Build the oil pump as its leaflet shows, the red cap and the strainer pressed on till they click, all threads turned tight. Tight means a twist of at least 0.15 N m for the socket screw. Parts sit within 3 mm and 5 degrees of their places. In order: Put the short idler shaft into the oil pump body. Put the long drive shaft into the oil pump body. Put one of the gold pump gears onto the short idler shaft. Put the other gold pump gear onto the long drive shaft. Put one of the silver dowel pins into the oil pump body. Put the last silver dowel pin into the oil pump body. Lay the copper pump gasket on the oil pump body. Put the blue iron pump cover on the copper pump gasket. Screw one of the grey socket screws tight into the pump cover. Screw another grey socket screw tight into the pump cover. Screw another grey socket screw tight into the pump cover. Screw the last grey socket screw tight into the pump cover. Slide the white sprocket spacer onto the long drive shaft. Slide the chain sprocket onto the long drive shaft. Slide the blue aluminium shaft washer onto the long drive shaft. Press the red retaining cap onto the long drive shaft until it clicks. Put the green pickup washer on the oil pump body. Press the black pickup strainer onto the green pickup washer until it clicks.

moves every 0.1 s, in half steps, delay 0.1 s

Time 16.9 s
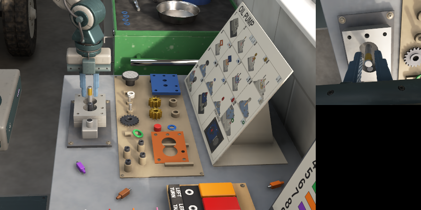C532 R463678539500600501599500511019e393572564

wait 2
R500482500
R500462500
R500454500
R500460500
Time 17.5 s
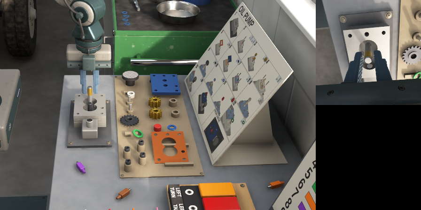C532 R463674539500600501599500511019e390572564

R504476499
R511492500500500500509
R540500501500498500500
R572502500500494500515
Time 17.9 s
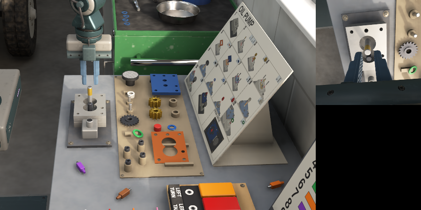C532 R464669539500600501599500511026e388571564

R604502499498492501500
R621502500498492501507
R629510499500492500500
R625522498500492500500e613554502
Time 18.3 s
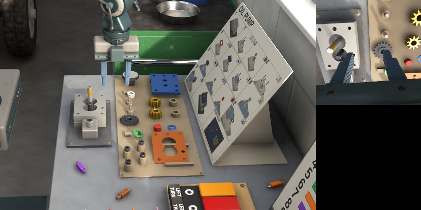C532 R484669540499600500599501516048e406576564

R604546499499494498500
R577564502499496498500
R544560497
R516542498
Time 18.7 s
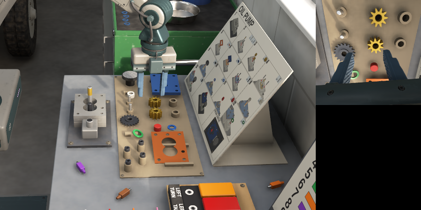C532 R506677540499600500598501520048e428587564

R503520501
hold
hold
hold
